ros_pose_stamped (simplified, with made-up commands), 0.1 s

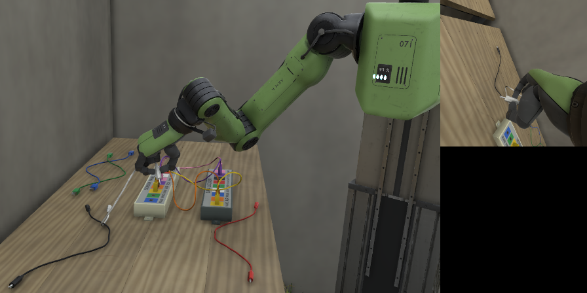R 413 -418 197, -33 -31 -89, 80 -59 -9, 2, tips 19 34 106, 20 56 108, 7 45 62, -10 43 56. Base. Camera 1105 293 543, -77 -58 -27, -62 79 4
pose: {position: {x: 0.4133, y: -0.4183, z: 0.1972}, orientation: {x: 0.864, y: 0.448, z: -0.222, w: 0.063}}
gripper: {position: 0.0020}
thumb: {thumb_x: 0.0191, thumb_y: 0.0337, thumb_z: 0.1064}
index: {index_x: 0.0197, index_y: 0.0563, index_z: 0.1079}
middle: {middle_x: 0.0066, middle_y: 0.0451, middle_z: 0.0622}
ring: {ring_x: -0.0100, ring_y: 0.0430, ring_z: 0.0558}
base: {forward: 0.0000, left: 0.0000, turn_left: 0.000}

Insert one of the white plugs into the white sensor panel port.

pose: {position: {x: 0.3993, y: -0.4620, z: 0.1792}, orientation: {x: 0.872, y: 0.401, z: -0.276, w: 0.047}}
gripper: {position: 0.0000}
thumb: {thumb_x: 0.0207, thumb_y: 0.0423, thumb_z: 0.1028}
index: {index_x: 0.0207, index_y: 0.0474, index_z: 0.1022}
middle: {middle_x: 0.0066, middle_y: 0.0451, middle_z: 0.0626}
ring: {ring_x: -0.0100, ring_y: 0.0437, ring_z: 0.0551}
base: {forward: -0.0001, left: 0.0000, turn_left: 0.000}
